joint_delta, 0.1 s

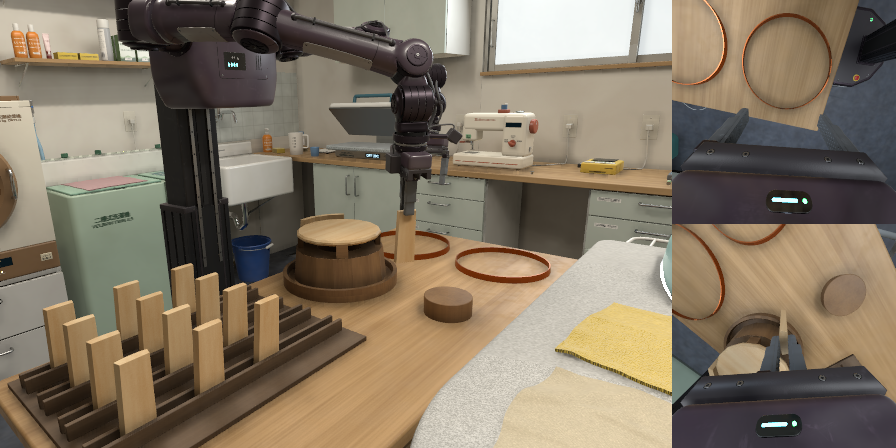R joints 87 -5 -114 38 -72 22 -92, 589 -11 180, -8 7 -99, 74 -66 -11, 11. L joints 101 68 -126 96 -58 11 -150, 450 358 171, 1 -21 -98, -100 -4 0, 100. Torso joints 865. Base. Camera 1020 -853 401, -57 78 -26, 81 58 -3

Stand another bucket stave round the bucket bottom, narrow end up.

R486449540497494456624489 L500500500501500499501500 B500500500
